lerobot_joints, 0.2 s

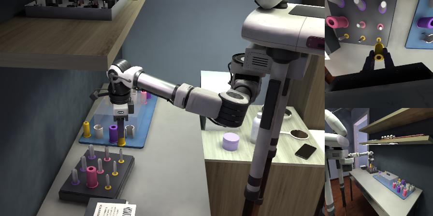R joints -102 99 80 99 80 98 145, 552 403 950, 0 0 -100, 60 -80 0, 24. Torso joints 571. Base. Camera -20 1201 1555, 41 -79 -46, -88 -47 3
{"j1.pos": -102.4, "j2.pos": 98.9, "j3.pos": 79.9, "j4.pos": 98.7, "j5.pos": 79.8, "j6.pos": 98.3, "j7.pos": 145.2, "grip.pos": 22, "t1.pos": 571.1, "forward.pos": 0.0, "left.pos": 0.0, "turn_left.pos": 0.0}

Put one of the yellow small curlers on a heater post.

{"j1.pos": -102.4, "j2.pos": 98.0, "j3.pos": 81.1, "j4.pos": 99.4, "j5.pos": 81.5, "j6.pos": 96.9, "j7.pos": 144.8, "grip.pos": 13, "t1.pos": 571.1, "forward.pos": -0.1, "left.pos": 0.2, "turn_left.pos": 0.0}
